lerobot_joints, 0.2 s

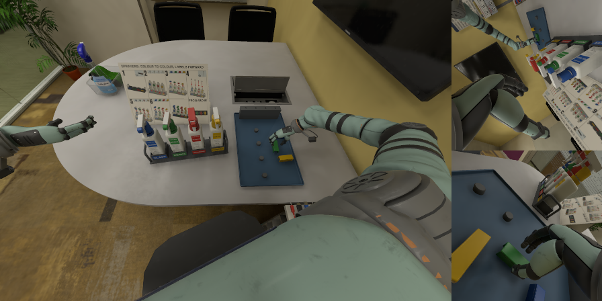R joints 22 76 -46 74 145 -60 -76, 394 -463 43, 0 0 -100, 43 90 0, 33, tips 13 17 104, 20 62 105, 5 62 105. L joints 31 71 -21 110 132 -42 -113, 520 217 340, 87 -35 -35, 38 93 0, 73, tips 13 3 104, 18 -82 105, 3 -82 105. Torso joints 284. Base. Head -24 53. Camera 102 -30 649, 49 -24 -84, -40 -92 3
{"right_j1.pos": 21.7, "right_j2.pos": 76.0, "right_j3.pos": -45.5, "right_j4.pos": 73.7, "right_j5.pos": 145.1, "right_j6.pos": -59.6, "right_j7.pos": -76.0, "right_grip.pos": 40, "right_thumb_x.pos": 12.9, "right_thumb_y.pos": 16.7, "right_thumb_z.pos": 104.4, "right_index_x.pos": 20.0, "right_index_y.pos": 61.9, "right_index_z.pos": 104.8, "right_middle_x.pos": 5.1, "right_middle_y.pos": 61.8, "right_middle_z.pos": 104.8, "left_j1.pos": 31.2, "left_j2.pos": 71.1, "left_j3.pos": -21.5, "left_j4.pos": 110.0, "left_j5.pos": 132.4, "left_j6.pos": -41.5, "left_j7.pos": -113.3, "left_grip.pos": 91, "left_thumb_x.pos": 13.1, "left_thumb_y.pos": 3.5, "left_thumb_z.pos": 104.4, "left_index_x.pos": 17.7, "left_index_y.pos": -82.1, "left_index_z.pos": 105.1, "left_middle_x.pos": 3.4, "left_middle_y.pos": -82.4, "left_middle_z.pos": 105.1, "t1.pos": 284.3, "forward.pos": 0.0, "left.pos": 0.0, "turn_left.pos": 0.0, "pan.pos": -23.7, "tilt.pos": 52.6}

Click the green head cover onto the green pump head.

{"right_j1.pos": 21.7, "right_j2.pos": 73.8, "right_j3.pos": -45.6, "right_j4.pos": 71.4, "right_j5.pos": 144.5, "right_j6.pos": -59.8, "right_j7.pos": -77.1, "right_grip.pos": 41, "right_thumb_x.pos": 13.0, "right_thumb_y.pos": 16.4, "right_thumb_z.pos": 104.4, "right_index_x.pos": 20.0, "right_index_y.pos": 61.2, "right_index_z.pos": 104.8, "right_middle_x.pos": 5.1, "right_middle_y.pos": 61.9, "right_middle_z.pos": 104.7, "left_j1.pos": 31.2, "left_j2.pos": 71.0, "left_j3.pos": -21.5, "left_j4.pos": 110.0, "left_j5.pos": 132.4, "left_j6.pos": -41.5, "left_j7.pos": -113.3, "left_grip.pos": 91, "left_thumb_x.pos": 13.1, "left_thumb_y.pos": 3.4, "left_thumb_z.pos": 104.4, "left_index_x.pos": 17.7, "left_index_y.pos": -82.5, "left_index_z.pos": 105.2, "left_middle_x.pos": 3.2, "left_middle_y.pos": -83.0, "left_middle_z.pos": 105.1, "t1.pos": 284.3, "forward.pos": 0.1, "left.pos": -0.1, "turn_left.pos": 0.0, "pan.pos": -23.7, "tilt.pos": 52.6}
